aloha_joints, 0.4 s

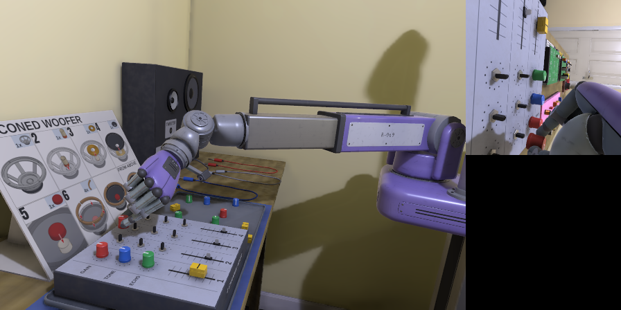R joints -47 90 217 47 -51 -121, 550 688 90, 54 51 -67, -68 73 1, 0, tips 15 35 122, 16 61 122, 7 32 70, -8 28 65, -17 31 56. Torso joints 561. Camera 172 1071 332, 42 -88 -22, -89 -44 7
[-0.819, 1.565, 0.217, 0.827, -0.883, -2.108, 0.00, 0.015, 0.035, 0.122, 0.016, 0.061, 0.122, 0.007, 0.032, 0.070, -0.008, 0.028, 0.065, -0.017, 0.031, 0.056, 0.561]

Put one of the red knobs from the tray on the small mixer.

[-0.823, 1.557, 0.224, 0.837, -0.878, -2.122, 0.00, 0.018, 0.052, 0.115, 0.018, 0.044, 0.117, 0.007, 0.032, 0.070, -0.008, 0.029, 0.063, -0.016, 0.031, 0.058, 0.561]
